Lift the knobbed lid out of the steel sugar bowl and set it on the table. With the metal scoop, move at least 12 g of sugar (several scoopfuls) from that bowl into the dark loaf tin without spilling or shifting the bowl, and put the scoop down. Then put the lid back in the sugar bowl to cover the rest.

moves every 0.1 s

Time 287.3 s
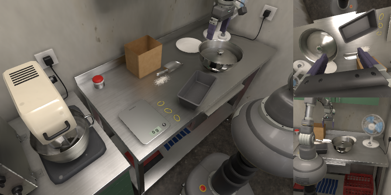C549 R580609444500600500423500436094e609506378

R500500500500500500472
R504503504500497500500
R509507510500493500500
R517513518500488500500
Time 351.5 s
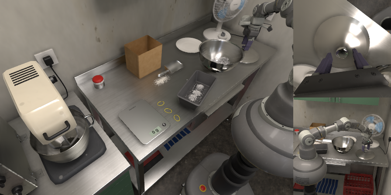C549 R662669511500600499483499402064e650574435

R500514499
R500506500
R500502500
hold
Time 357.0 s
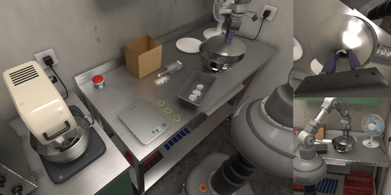C549 R611638478500600500483500402040e627526413

R479541486
R493544495
R499536499
R500523500
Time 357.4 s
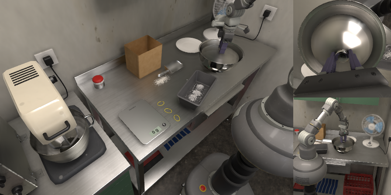C549 R608652476500600499483499402040e623532419

R500514499
R501507500
R501503499
hold
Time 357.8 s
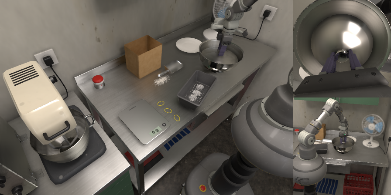C549 R608655476500600500483500401040e623534420

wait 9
R500499500500500500535
hold
hold
hold
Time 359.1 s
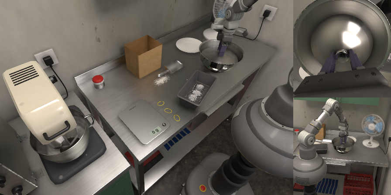C549 R608655476500600500483500402055e623534421

hold
hold
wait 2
R500494499
R500485499
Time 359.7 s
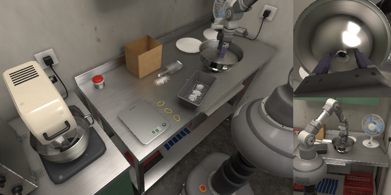C549 R608655476500600500483500402075e623534420

R500471500
R500460500
R500452500
R500450499
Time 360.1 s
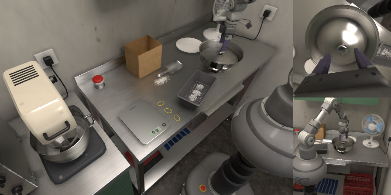C549 R608642476500600500483500402075e624527414

R500453499
R500460500
R500472500
R500485500
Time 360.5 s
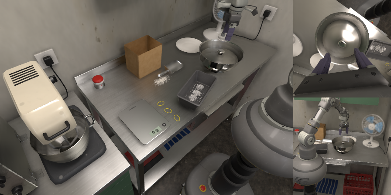C549 R608627475500600500483500402075e625521407

hold
hold
hold
hold
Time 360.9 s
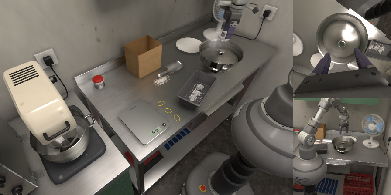C549 R608625475500600500483500402075e625520407

hold
hold
hold
hold
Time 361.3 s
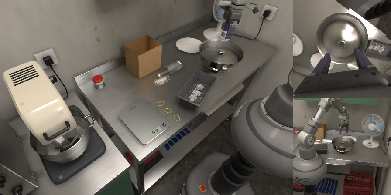C549 R608625475500600500483500402075e625520407

hold
